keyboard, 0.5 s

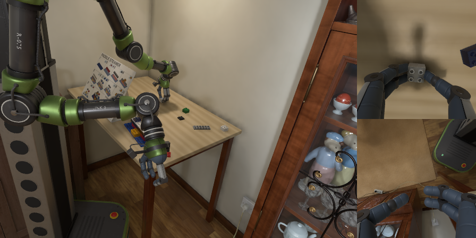R -23 550 583, -1 99 -12, -52 10 85, 25, tips 0 -22 130, 12 20 130, -12 20 130. L -34 675 1489, 0 100 0, -58 0 82, 25, tips 0 21 144, 12 -22 146, -12 -22 146. Base. Camera 698, 5 48 88, 99 -11 0

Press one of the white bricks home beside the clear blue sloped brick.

L> d11 r24 s10 e4 x15
